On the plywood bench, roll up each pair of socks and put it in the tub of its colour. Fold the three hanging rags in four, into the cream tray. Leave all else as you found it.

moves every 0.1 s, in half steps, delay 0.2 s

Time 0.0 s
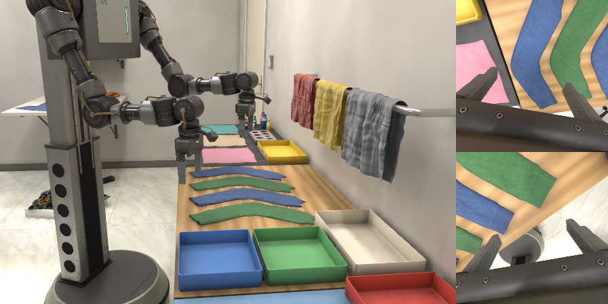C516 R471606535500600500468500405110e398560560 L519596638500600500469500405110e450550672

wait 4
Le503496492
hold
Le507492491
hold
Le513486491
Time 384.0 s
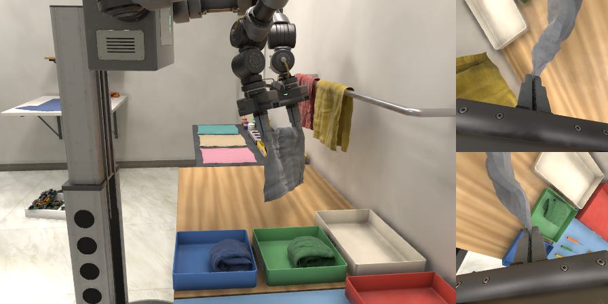C516 R527570510525595481576469443003e534463486 L556570547525595481424531557002e532468610

hold
hold
hold
R500508498500502500500 L502506500
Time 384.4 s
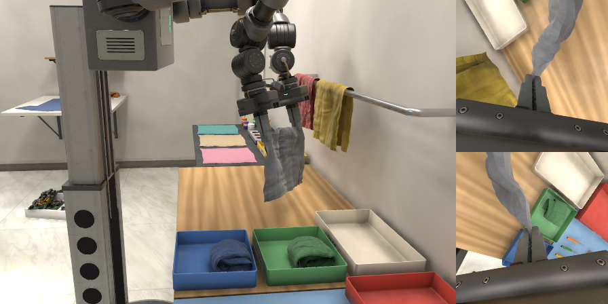C516 R527570510525595481576469443003e534463486 L556570547525595481424531557002e532468610

R500516496 L504514500
R503528492 L506526501
R503534492 L508534501500500502500
R503540492e502530500 L506538501
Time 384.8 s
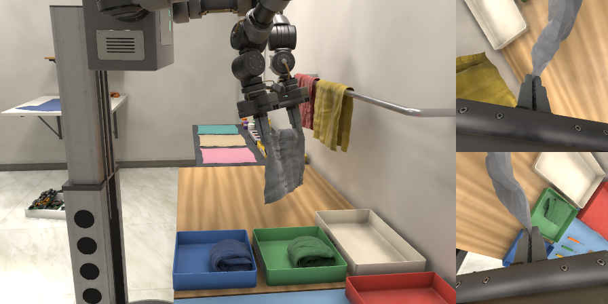C516 R527572509525595481576469442003e534464485 L556572547525595481424531557002e533469610

R500540496 L504540502e503528490
R498540498 L502540502
R498536500e503548488 L500538502
R496540502e504562480 L496540502
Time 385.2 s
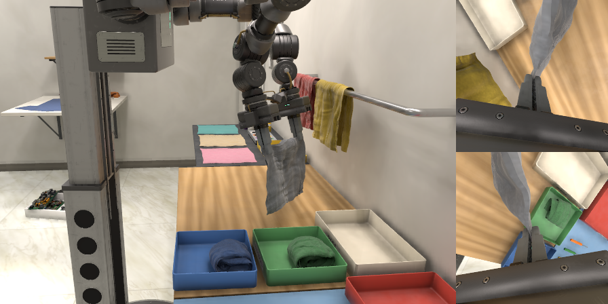C516 R528580508525595481576469442003e534472485 L558580548524595482424530557002e533475609

R494540501e501556486 L496540504e499540506
R491540505e498544502 L493540505e498550516
R489538507e497534512 L489538509e497550514
R487534513 L485534513
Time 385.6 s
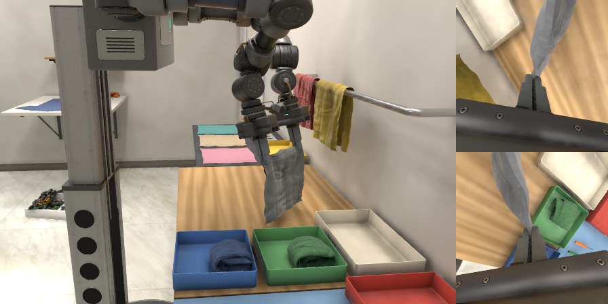C516 R527588508525595481576469442003e535482484 L557588548524595481424530557002e533483609

R485532515 L485532513
R481528514 L481528514
R477526514502500500500 L476524516
R474522518 L472522517
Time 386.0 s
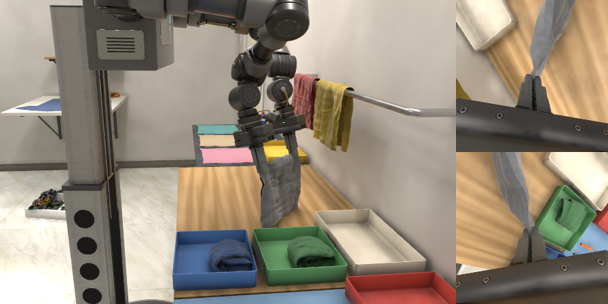C516 R524595511525595481576469442003e534488487 L554595551524595481424531557002e532489612

R472522521 L472522521e494526524
R470522523 L472522521e491534531
R472522521 L472524521e491532529
R474524522 L474524522e492526523
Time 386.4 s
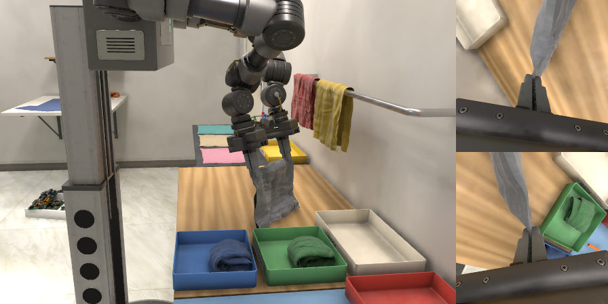C516 R519599515525595482576469442003e532494492 L549599554524595481424530557002e531494616

R476524520 L474526518
R474526518 L476526518
R474526516 L474526518
R474526518 L474526518
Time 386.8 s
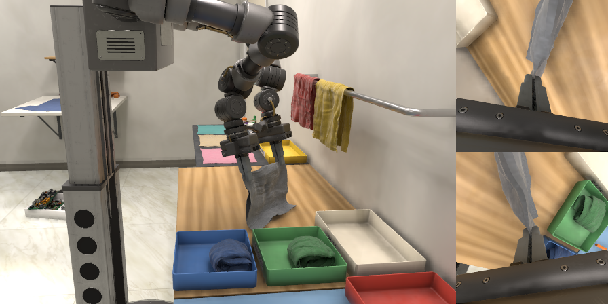C516 R514604519525595482576469442003e530499498 L544604558524595481424531557002e529498620

R476526518e484536519 L476526518e488530523
R476526518e483546508 L476528518e481540528
R476528518e481546506 L476528518e481538528
R476528518 L476528518
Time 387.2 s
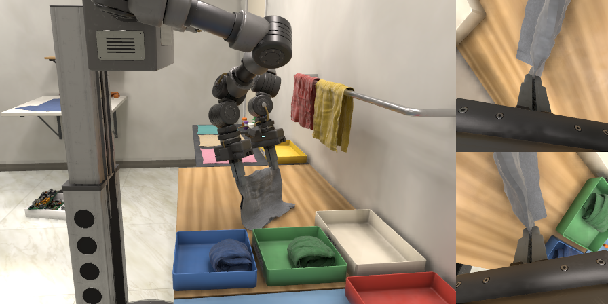C516 R510608521525595482576469442003e528504501 L540608561524595481424531557002e528502623

R476528518 L476526516
R476528516 L476528518
R478528516 L476528518
R478528516 L478530516
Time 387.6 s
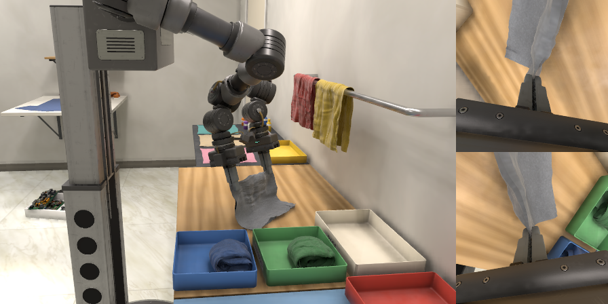C516 R506614525525595482576469442003e524511503 L535613564524595481424531557002e525508627

R478530516e479536512 L478528516e482530518
R478530516e476544502 L478530516e477538526
R478530516e476544502 L478528516e476536524
R478530516e475536508 L478530516
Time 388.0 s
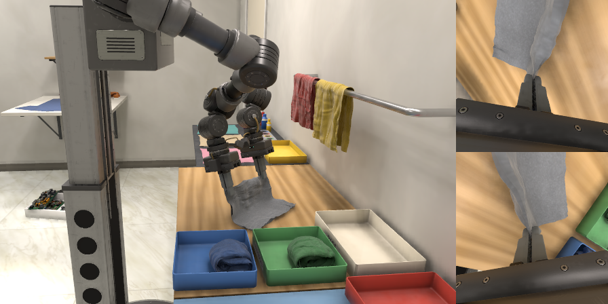C516 R501620528525595482576469442003e519519506 L531620568524595481424530557002e521515632

R478528516e475536506 L479530514
R479530514e472542501 L480532516
R479532514500500500500e470542503 L481532514
R481534512498500498500e471534509 L483532514498500498500e476530518
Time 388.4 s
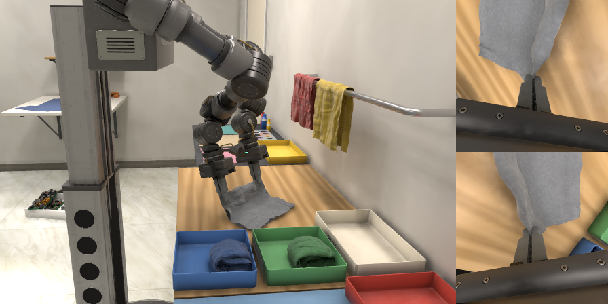C516 R497626531525595482576469442003e514527507 L527626571524595481424530557002e518520634

R480532516e469536511 L481532514e465536527
R478528516498500496500e465538507 L476528518498500496500e467534529
R476524518e465534509 L476524518e474524524
R479518514498500498500e469528511 L478518516498500496500e482514518
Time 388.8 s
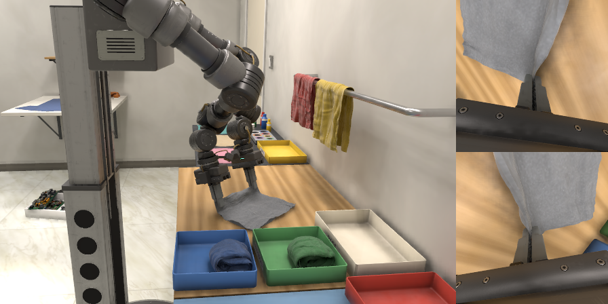C516 R493632534526595481575468442003e508534508 L523632574525595481424532557002e512526638

R485512511498500498500e475520510 L485512511e487510515
R491506507e485514505 L489506505e493504509
R496502504 L496502502
hold
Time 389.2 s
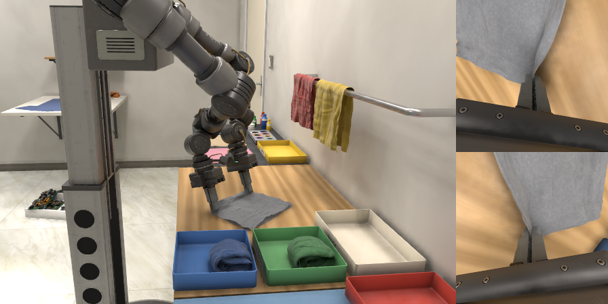C516 R490635536527594479575466443003e504538510 L520634576527594480425534557002e510528641

hold
L500500500
R500500500500500500512 L500500500498500500512
R500500500500498500500 L500498500
R500498500500498500520 L500496500500502500525
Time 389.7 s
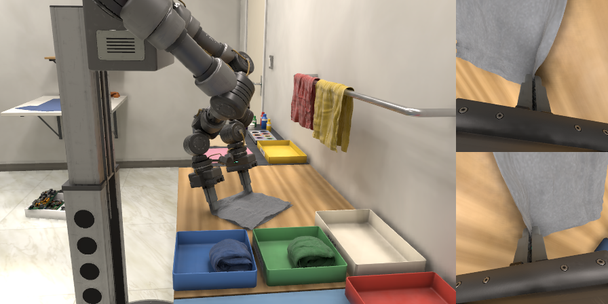C516 R490635537527594480575466443008e503539510 L520635576527594480425534556002e509528641

R500496500
R500494500 L500496500500500500505
L500496500
R500490500500498502500 L500488500
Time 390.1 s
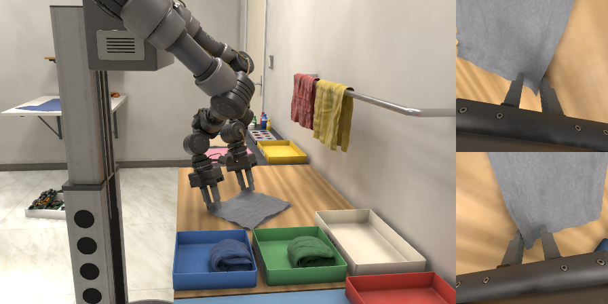C516 R490634537527594480575466444028e504538510 L520634576527594479425534557030e510528642

R502476498502498504500 L498476500504498502500
R504462496505494507505 L496462502505494507503
R507454495507492509500 L492454503507490511500
R511460491507486511507 L491458505505486511500
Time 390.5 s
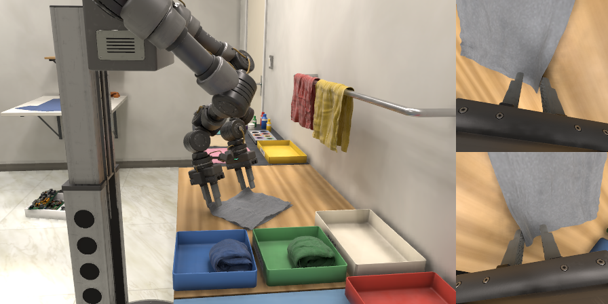C516 R490630537526595482577468444028e506536508 L519630577526595481423532556033e511526642

R517470492505482509500 L489470505505482511500
R525480488505478507500 L488482503503478508504
R529486489505474507500 L486486499503476508500e510498483
R535488487505470507505 L484488496501472508503e508500481
